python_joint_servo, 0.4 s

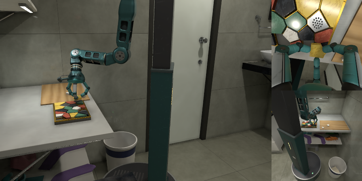R joints -1 -1 95 39 -102 83, 358 70 58, 0 -1 -100, 24 -97 1, 36, tips 0 -27 136, 22 13 136, -23 13 136. Torso joints 810. Base. Camera -193 1189 470, 18 -94 -29, -98 -19 1
arm.servo_j([-0.012, -0.010, 1.663, 0.685, -1.784, 1.443])
arm.gripper.move(0.036)
arm.move_thumb(0.000, -0.027, 0.136)
arm.move_index(0.022, 0.013, 0.136)
arm.move_middle(-0.023, 0.013, 0.136)
torso.move(0.810)
base.move(0.000, 0.000, 0.000)

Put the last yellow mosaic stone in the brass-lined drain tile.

arm.servo_j([-0.323, -0.134, 1.773, 0.696, -1.573, 1.674])
arm.gripper.move(0.021)
arm.move_thumb(0.000, -0.023, 0.134)
arm.move_index(0.016, 0.009, 0.133)
arm.move_middle(-0.016, 0.009, 0.132)
